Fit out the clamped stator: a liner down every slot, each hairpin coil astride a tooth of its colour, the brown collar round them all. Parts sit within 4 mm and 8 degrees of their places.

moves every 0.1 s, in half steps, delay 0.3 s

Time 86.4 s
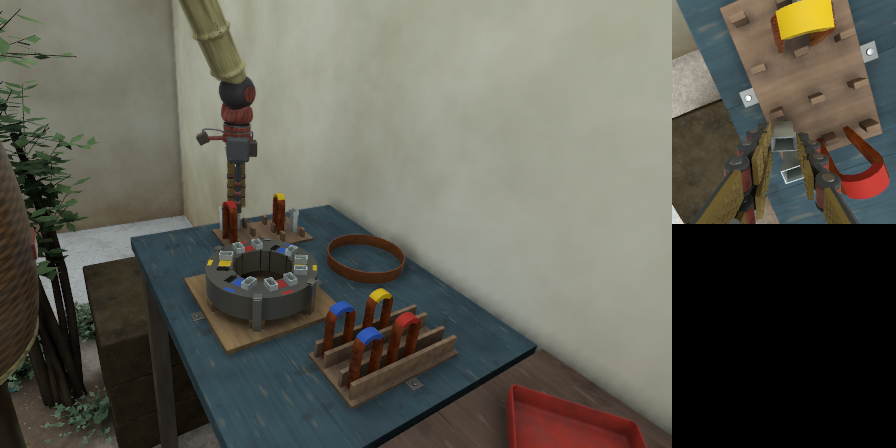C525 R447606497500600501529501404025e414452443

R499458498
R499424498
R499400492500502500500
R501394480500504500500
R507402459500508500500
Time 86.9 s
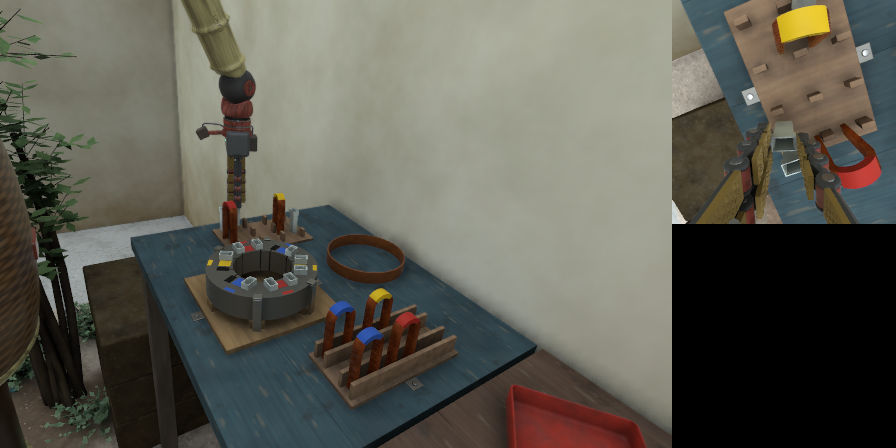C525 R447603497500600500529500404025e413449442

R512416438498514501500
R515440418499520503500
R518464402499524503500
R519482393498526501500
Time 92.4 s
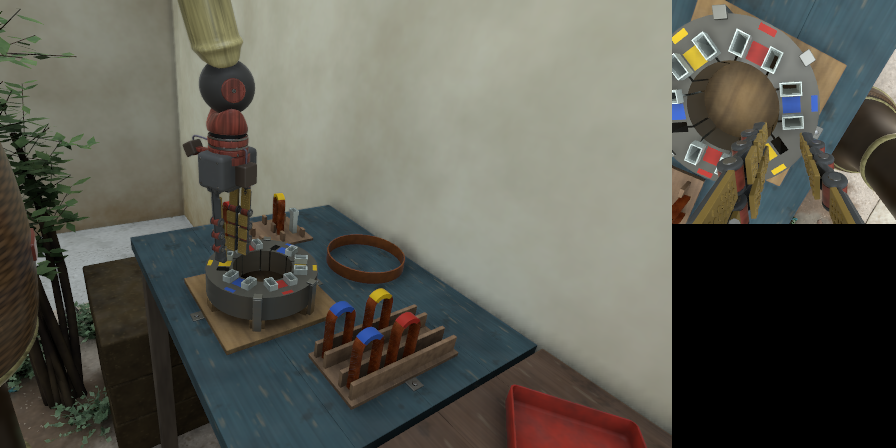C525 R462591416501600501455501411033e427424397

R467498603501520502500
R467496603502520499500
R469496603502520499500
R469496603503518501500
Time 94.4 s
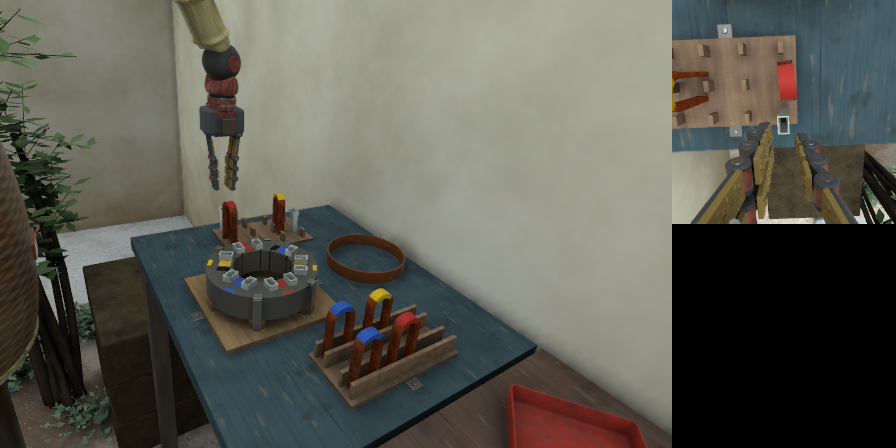C525 R440590493500600500418500442023e407436437

R499552496
R499554498
R499542498499502498487
R499524496
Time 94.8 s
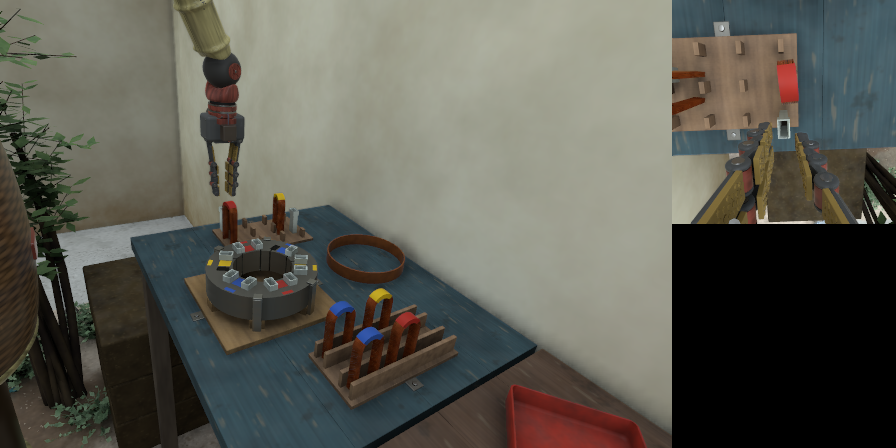C525 R440596493500600500418500442023e408440439

R499508496502500499500
R499502496
hold
hold
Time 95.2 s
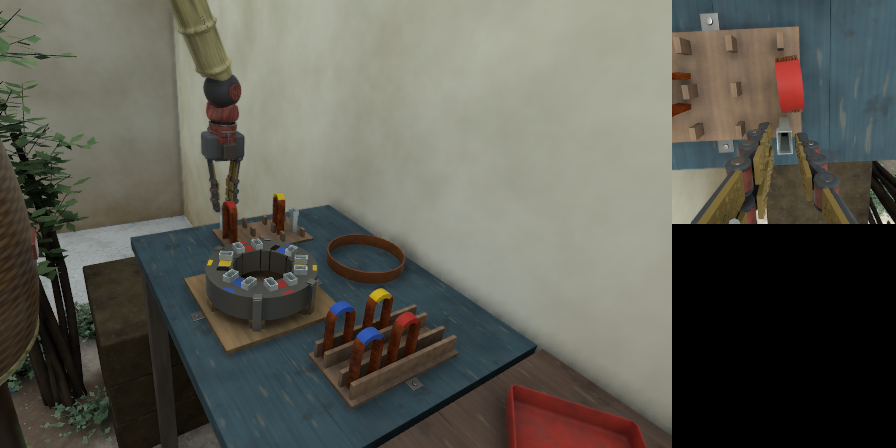C525 R440605493500600499418500443023e410448442

hold
hold
hold
R499492496
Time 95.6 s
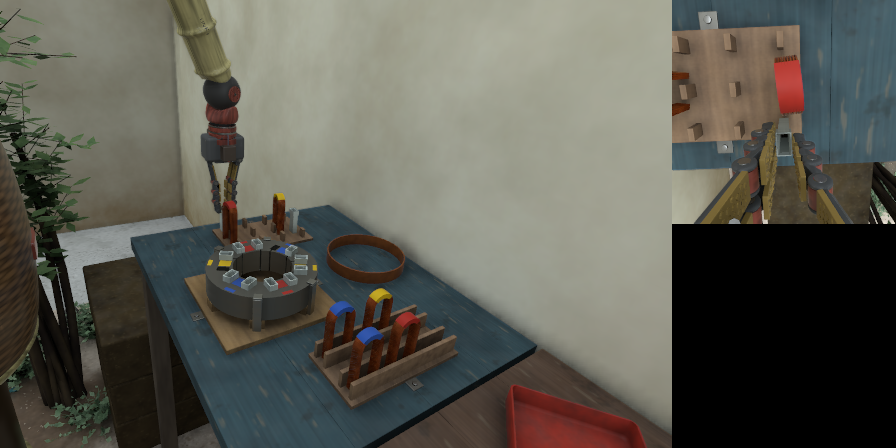C525 R440606493500600500418500443015e410448442

R499480496
R499458498
R499426498
R501402497
R501392491500498500500
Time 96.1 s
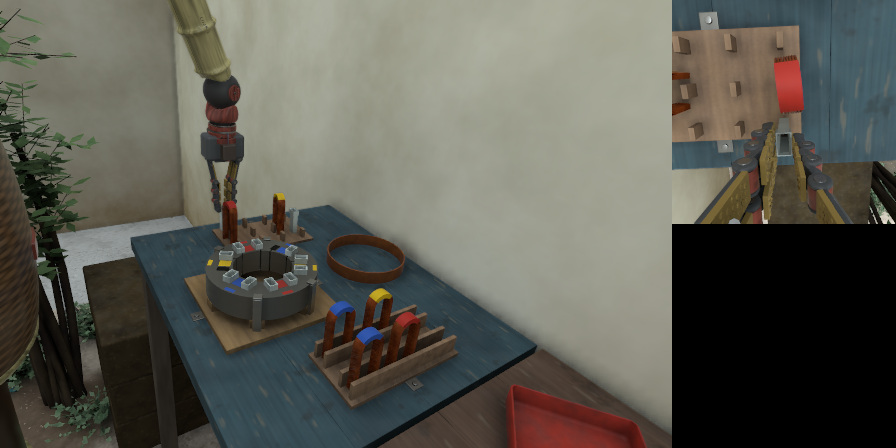C525 R440605493500600500418500443015e410447442

R505398479498492501500
R510412458498484501500
R516438437498476501500
R520466419498468501500
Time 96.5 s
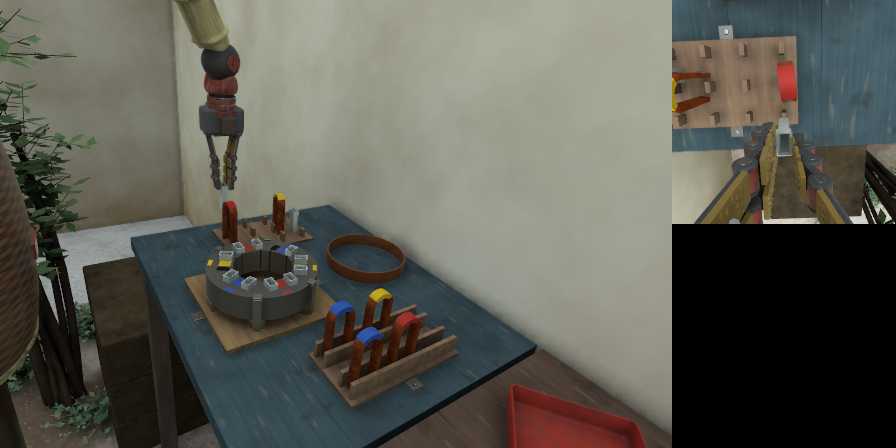C525 R440587492501600501418501442015e406434436

R522484407498464501500
R521494405500462500500
R521496405500462500500
R521496405498462501500
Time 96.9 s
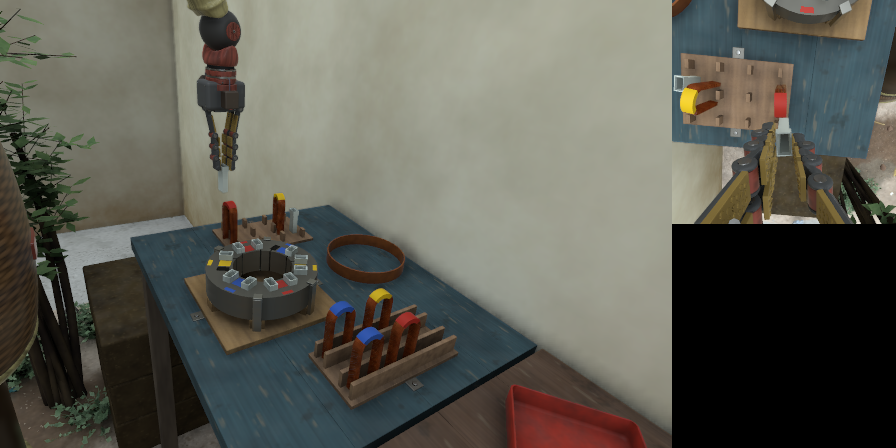C525 R443574480501600500429501430015e406422425

R520496408498462501500
R520498408500464500500
R522498407499464498500
R521498405499462498500
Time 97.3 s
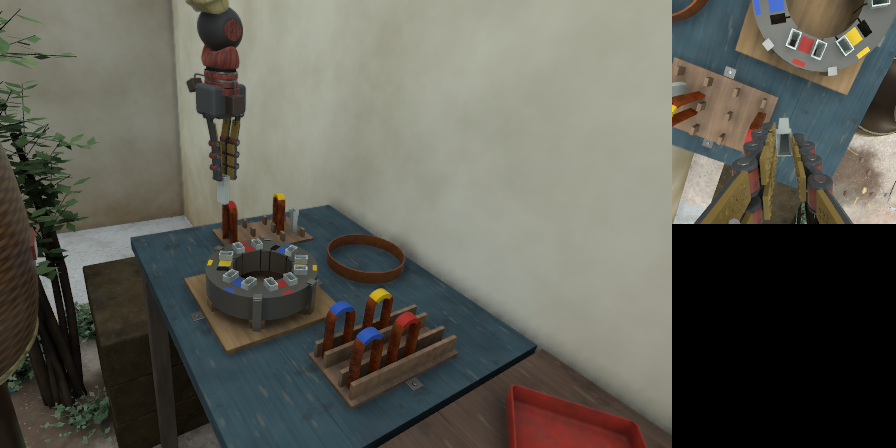C525 R448573460500600501451501413015e409417415

R521504405497462499500
R522518407498464501500
R520536414498466501500
R518550426499470498500
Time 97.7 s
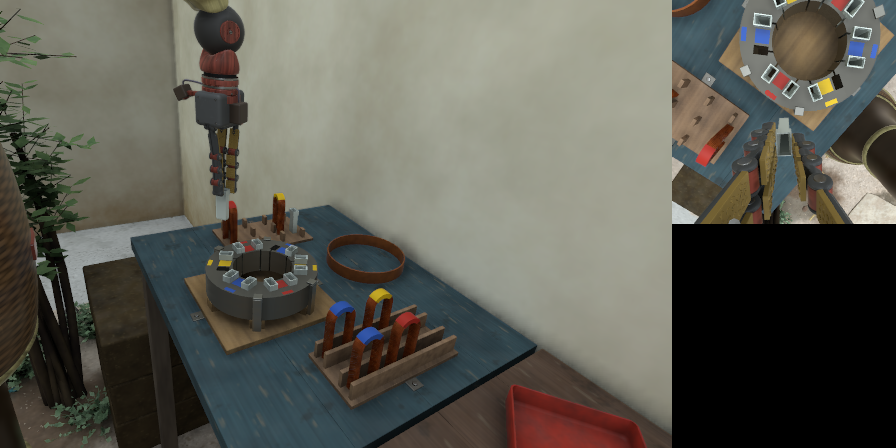C525 R453574441500600501477501403015e412413405

R514548444499476498500
R505534466499486498500
R501516485499494498500
hold
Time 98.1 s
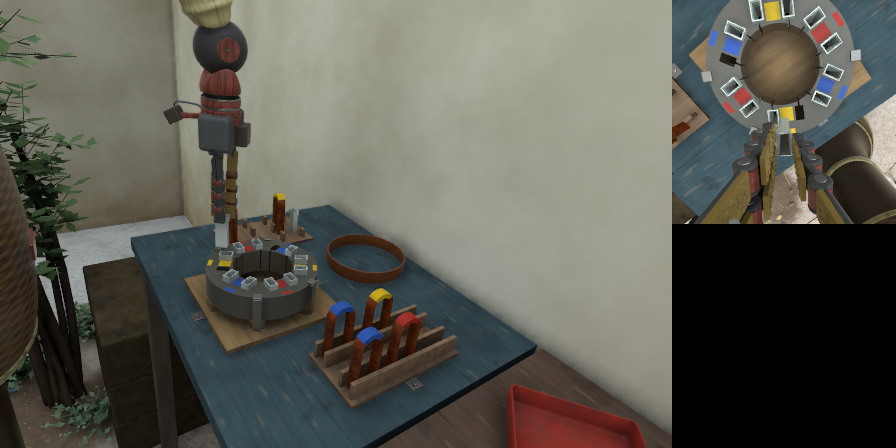C525 R457581423500600501502501400015e419417398

R499498496
hold
hold
R499498498
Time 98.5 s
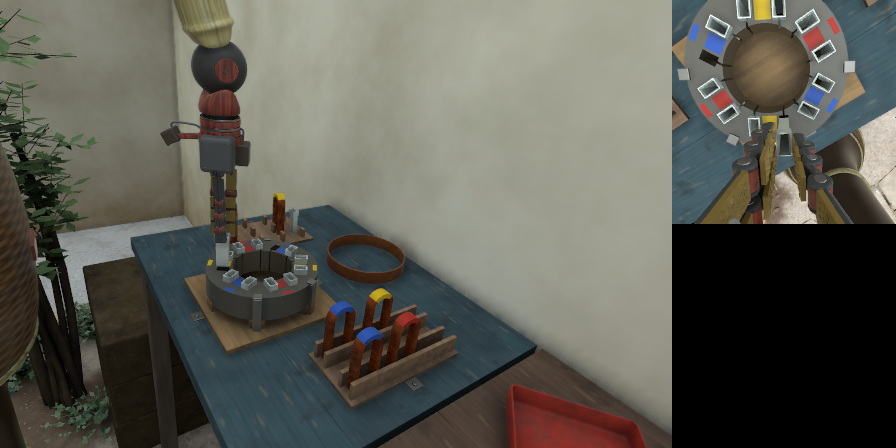C525 R458586419500600501508501400015e422420397

R499502498
R499506498
R499508498
R499506498
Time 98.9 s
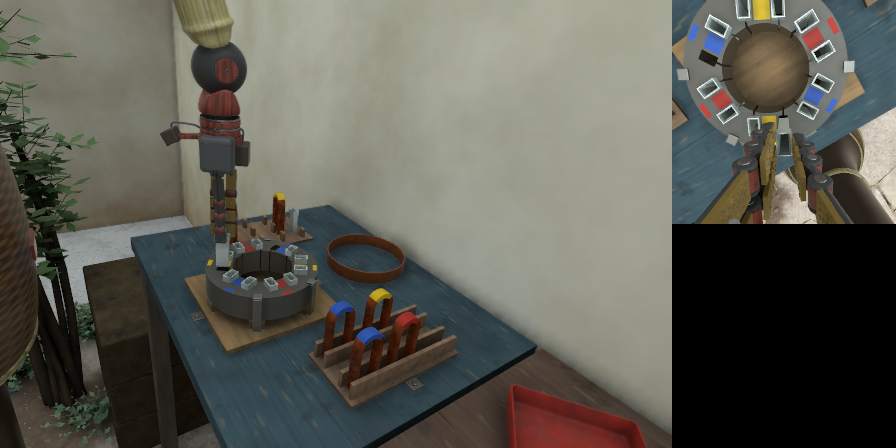C525 R458586419500600501508501400015e422420397

R499508498
R499506498
hold
hold
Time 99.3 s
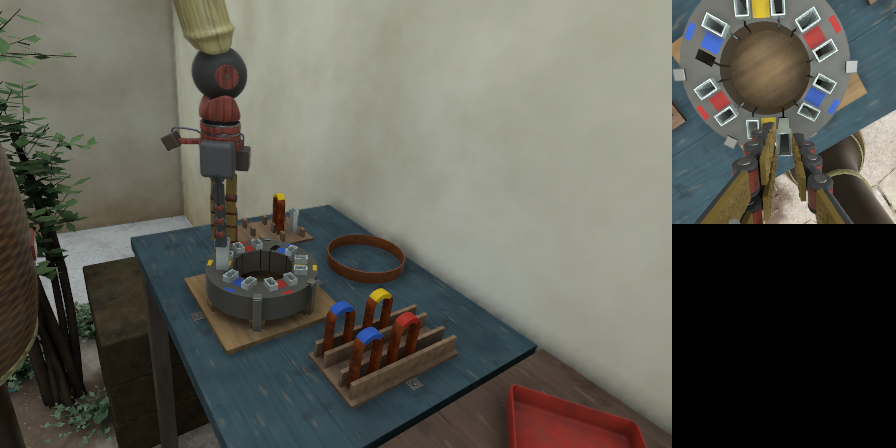C525 R459588419500600501508500400015e424422398

R497498497
R497508497
R497522499
R499538498
R499548498500500500510
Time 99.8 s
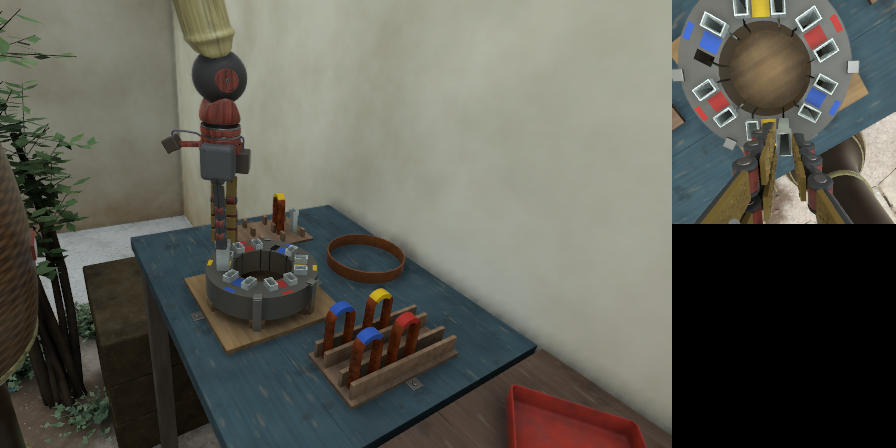C525 R459589419500600501508501400015e424423398

R499542498500500500508
R499528496
R499512496
R497502497
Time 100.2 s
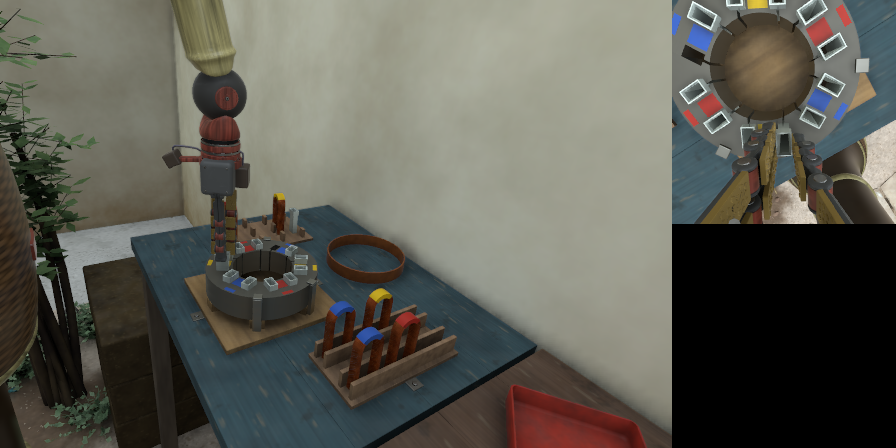C525 R458596419500600500508500400015e428429400

hold
hold
hold
hold
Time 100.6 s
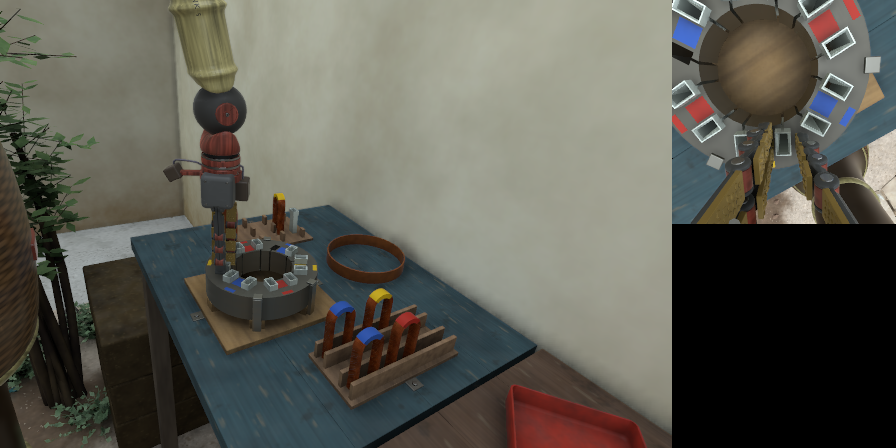C525 R458602419500600500508500400023e430432401

R499490498
R499476498
R500458506500498500500
R506440523500496500500
R515438548500492500500
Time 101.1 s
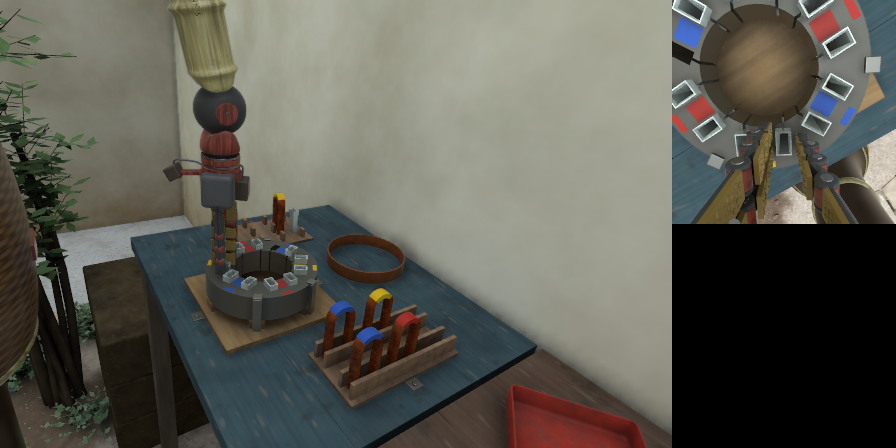C525 R458601419500600500508500400023e430432401

R525458576500488500500
R530482595500484500509
R533494605500484500500
R533498605501484502500
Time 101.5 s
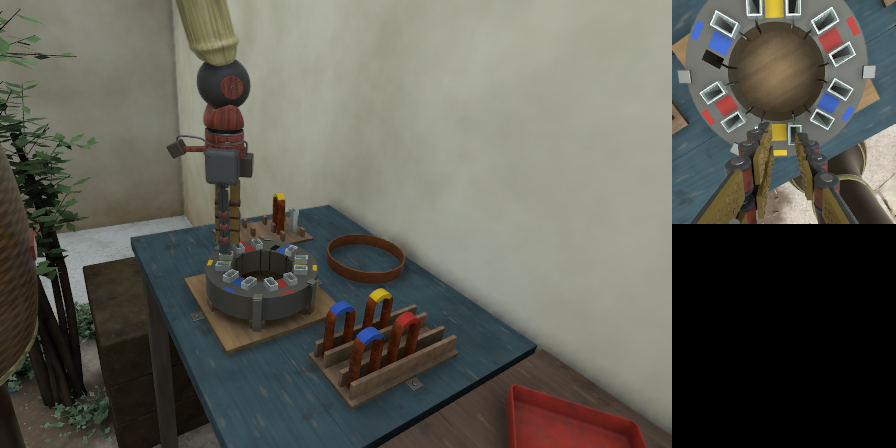C525 R460591424501600501511500401023e425425401

R533496603503482501500
R533494603502482499500
R532494601502484499500
R532496601502484499500
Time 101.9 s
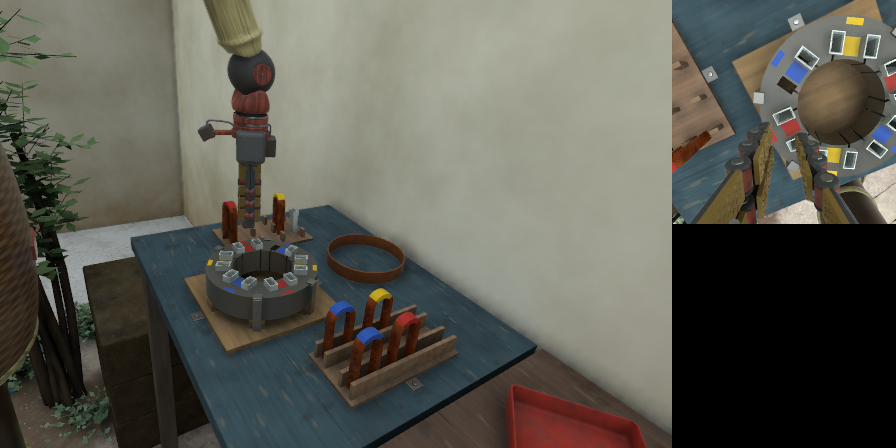C525 R467589446500600499523499403023e425429412

R535498602502482499500
R535498604502482499500
R533496603502484499500
R531496597502484499500
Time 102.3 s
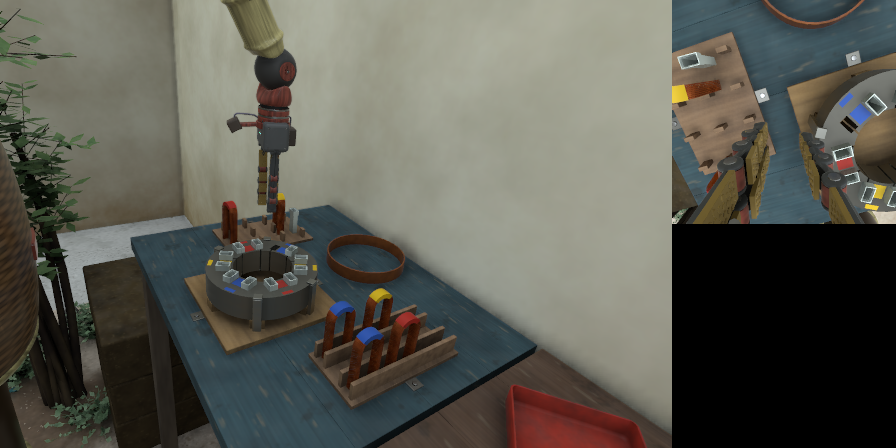C525 R474589469500600499535499406032e426437423

R528500585504486499500
R521504565504490499500
R511502536502494499500
R505500513
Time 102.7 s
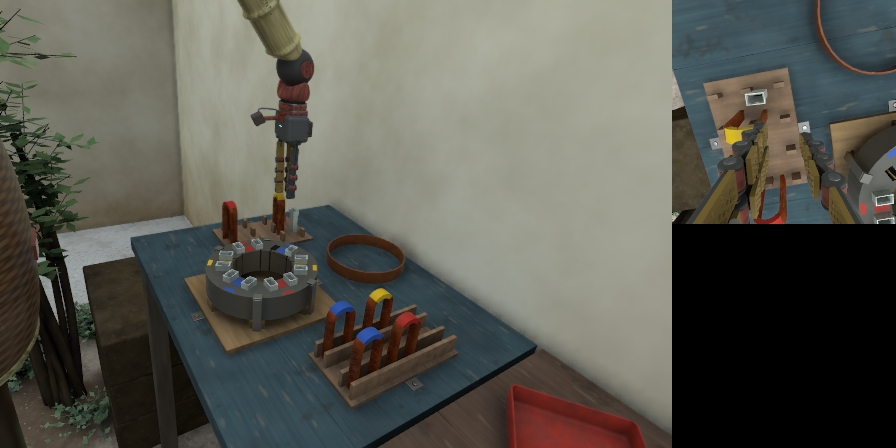C525 R481589491500600499547499412032e428448433

hold
hold
hold
hold
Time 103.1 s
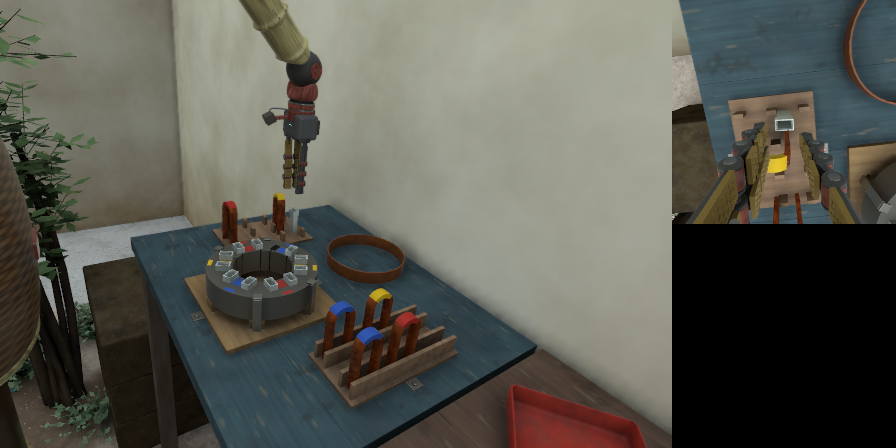C525 R484590501500600499551500414032e429456438

R499500498
R499506498
R499520496
R501540496
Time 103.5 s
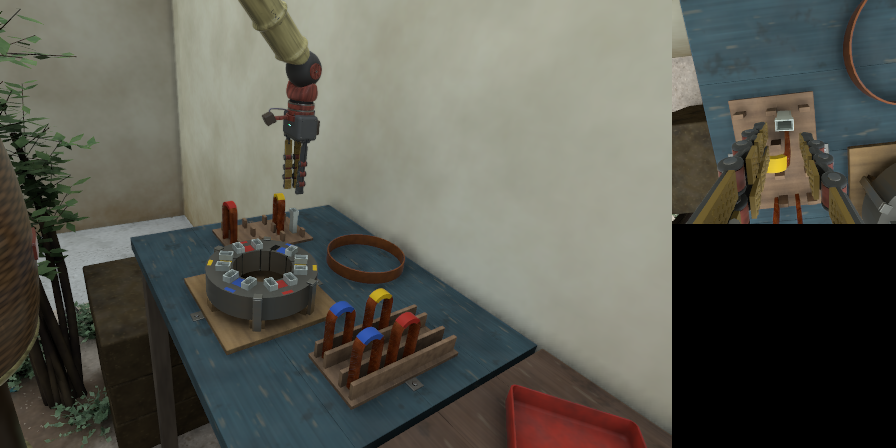C525 R484590501500600500551500414032e429456438

R501554496
R499554496
R499542496501500497488
R499524496
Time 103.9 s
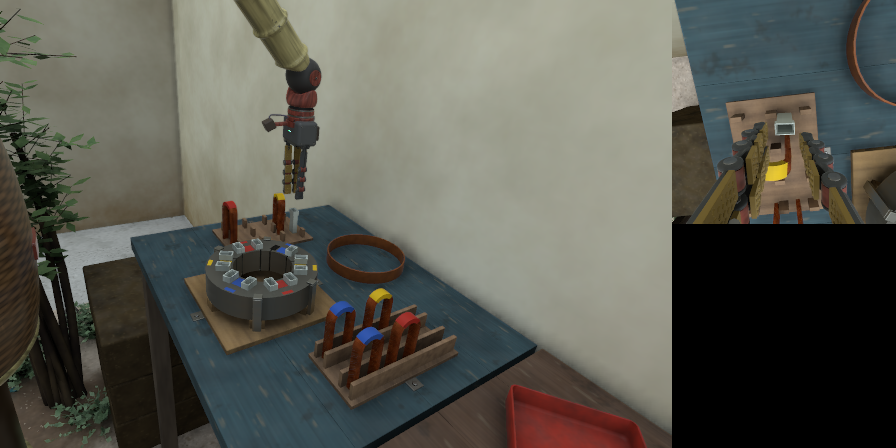C525 R484595501500600500551500414032e430460439

R499508496502500499500
R499500496
R499498496
hold
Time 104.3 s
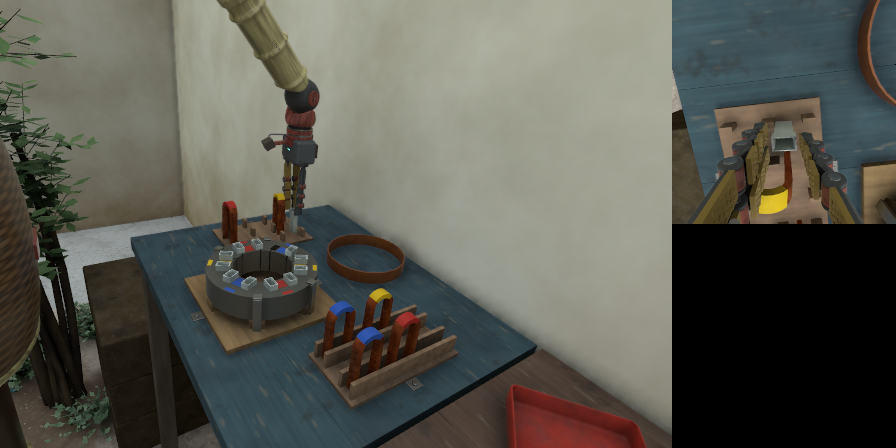C525 R485605501500600500551500414032e431467440

hold
R499498496500500500494
hold
hold
R499492496
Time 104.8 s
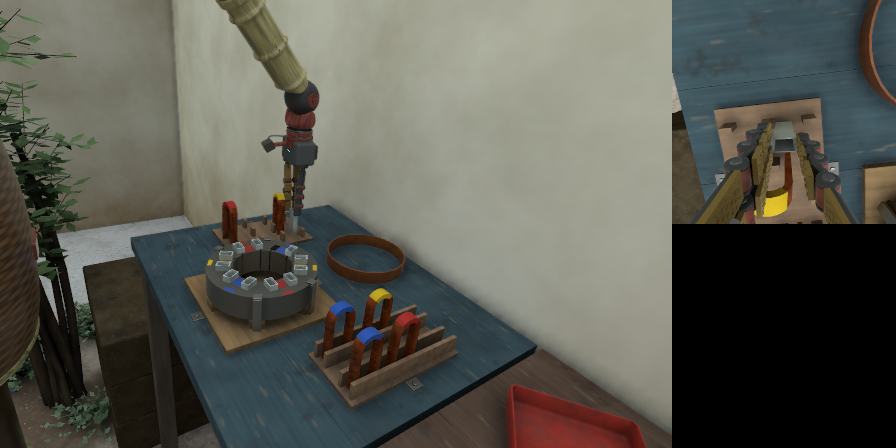C525 R484606501500600500551500414025e431467440

R499482498
R499456498
R499424498
R500400494500502500500
R496392482500506500500
R496402465500514500500
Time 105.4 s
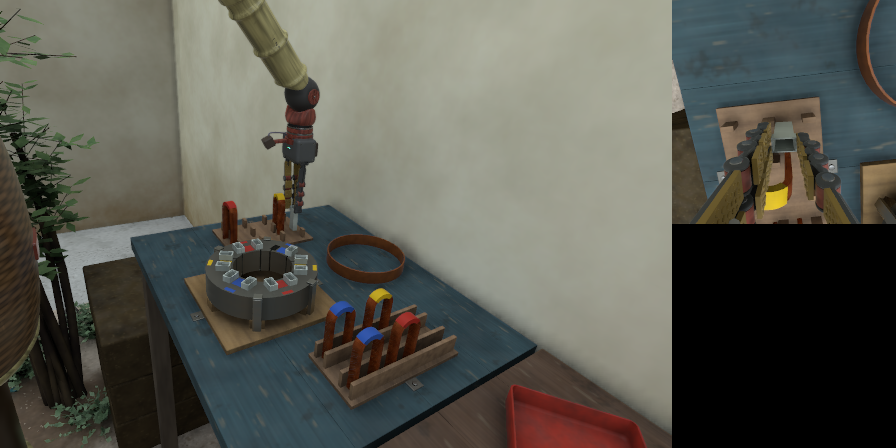C525 R484602501500600500551500414025e430464439

R496422448499524503500
R495450432499532503500
R494474424498536501500
R493490422498538501500
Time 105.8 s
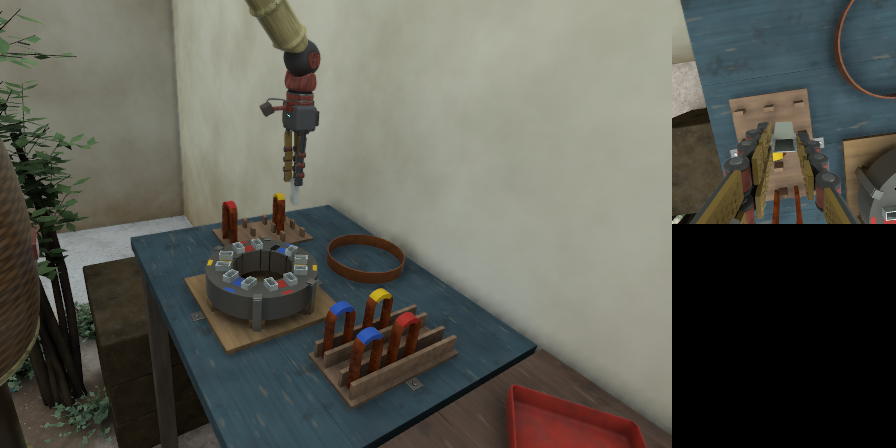C525 R484584499501600501549500413025e427447434

R494496424498538501500
R491496422500538500500
R493496420500538500500
R493496422500536500500
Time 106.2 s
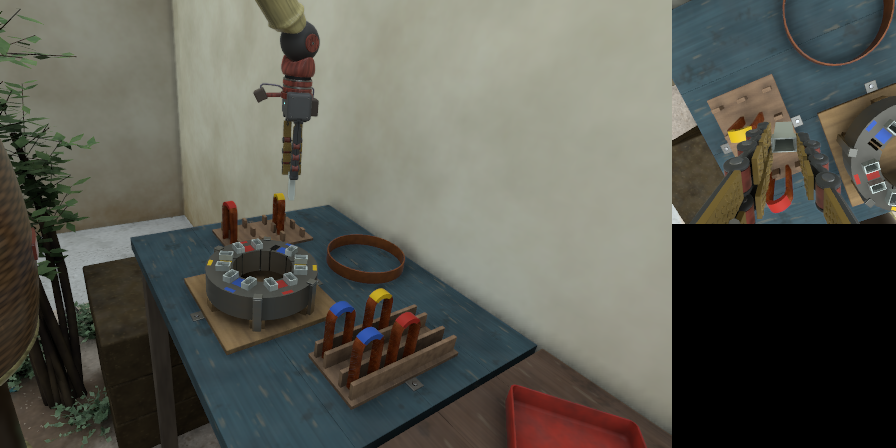C525 R483575485501600501526500404025e426436426

R493496422498536501500
R491500422498538501500
R491510422500538500500
R493524426500534500500
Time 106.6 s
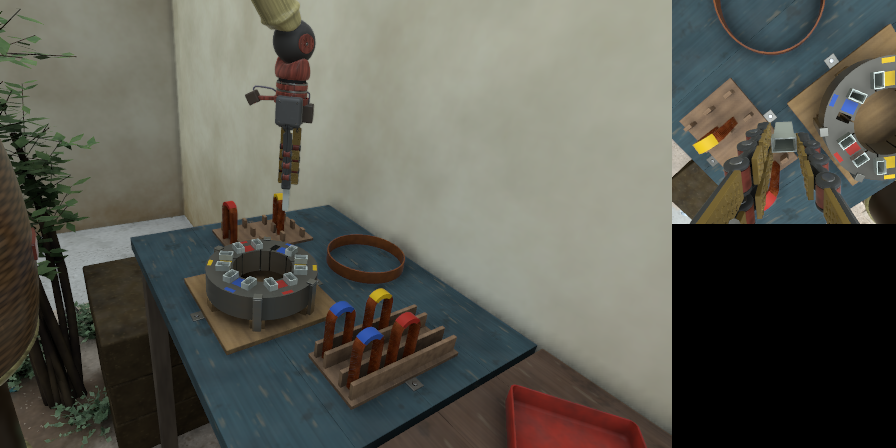C525 R482576469501600501498501400025e426430418

R494540436498530501500
R496544453498522501500
R496534472500512500500
R497516486500506500500
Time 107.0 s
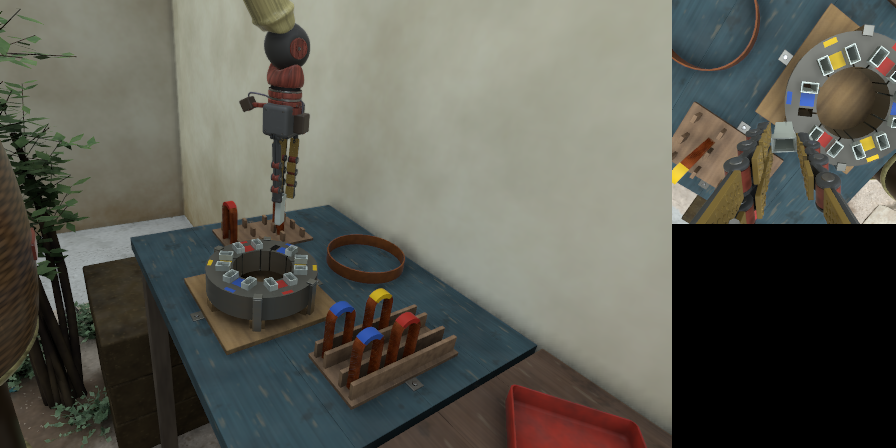C525 R480578451501600501469501405025e427427410

R497502492
hold
hold
hold
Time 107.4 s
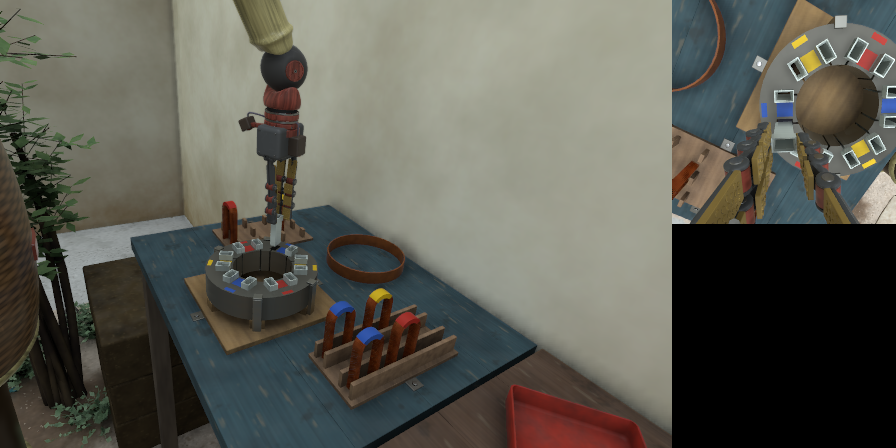C525 R480586445500600500458500409025e430430409

R501498497
R501502497
R501504497
R499504498
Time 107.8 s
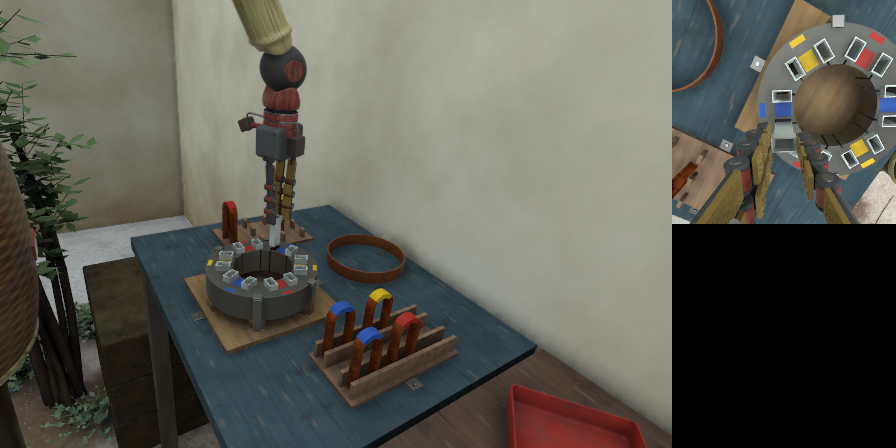C525 R480586444500600500458500409025e430430409

R499504498
R499506496
R499504496
hold
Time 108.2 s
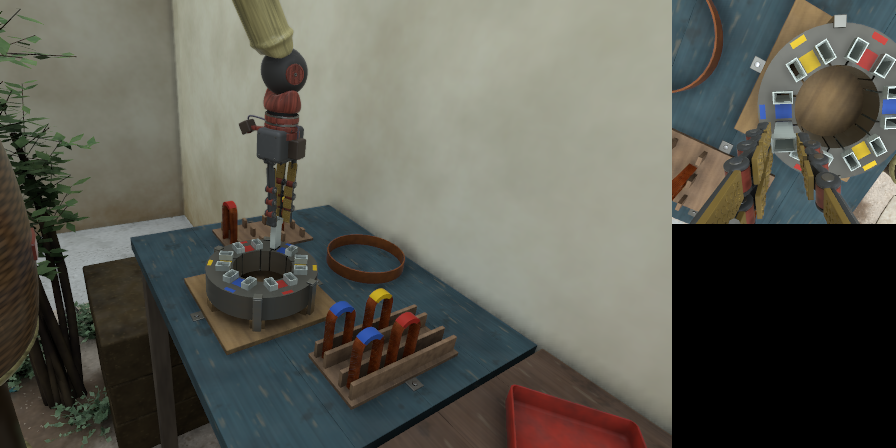C525 R480587444500600500458500409025e430431409

R499498498
hold
hold
R499502496
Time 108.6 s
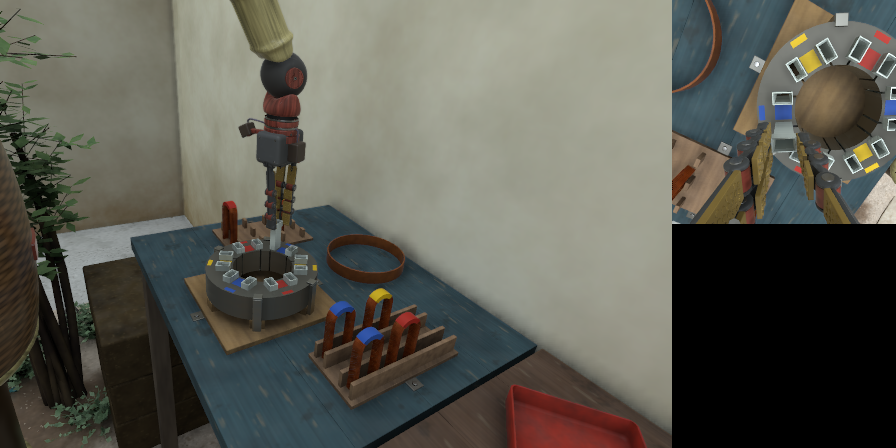C525 R480589444500600500458500409025e431432410

R499514496
R499530496
R499544498502502499500
R499546498502502499510
R499538496500500500508
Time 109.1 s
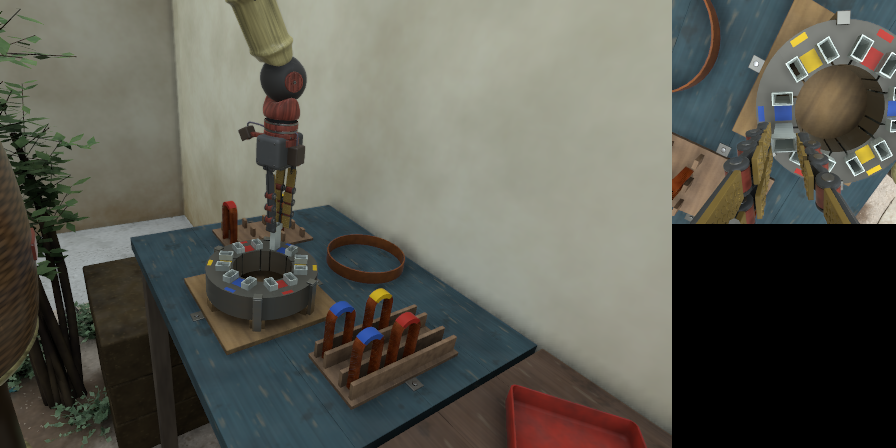C525 R480591444500600500458500409025e431433410

R499520498
hold
hold
R499498496
